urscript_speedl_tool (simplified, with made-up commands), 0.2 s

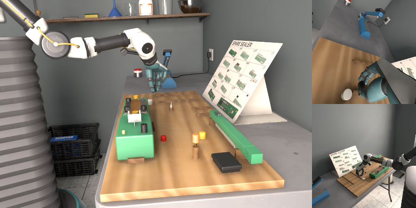R -17 233 1089, 1 100 0, 42 0 91, 12, tips 15 31 124, 24 58 126, 6 58 125, -10 41 57, -21 41 52. Base. Camera 315, -1 27 96, 100 5 0

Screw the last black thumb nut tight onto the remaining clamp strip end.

speedl(in_tool([-0.045, -0.266, -0.060, -0.02, 0.01, -0.70]), a=5)
rq_move(255)
set_thumb([0.000, 0.014, -0.006])
set_index([-0.003, -0.006, -0.005])
set_middle([0.002, -0.008, -0.004])
set_ring([0.000, 0.000, 0.000])
set_little([0.000, 0.000, 0.000])
set_base([0.000, 0.000, 0.00])
